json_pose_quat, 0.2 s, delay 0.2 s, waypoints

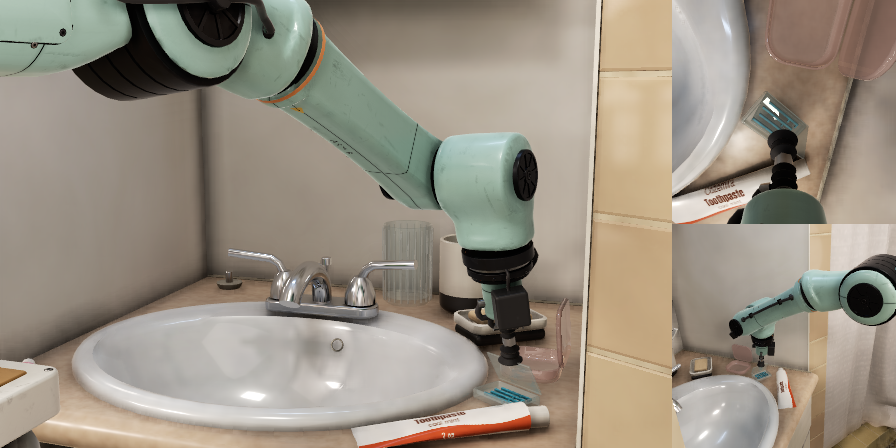R 560 683 45, 12 17 -98, 92 35 17, 40. Camera 654 -124 324, -33 93 -17, 94 33 -1
{"arm": {"position": [0.560, 0.683, 0.045], "rotation": [0.001, 0.559, 0.823, 0.104], "gripper": 0.040}}

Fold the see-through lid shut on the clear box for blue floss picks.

{"arm": {"position": [0.552, 0.672, 0.033], "rotation": [0.001, 0.560, 0.824, 0.088]}}
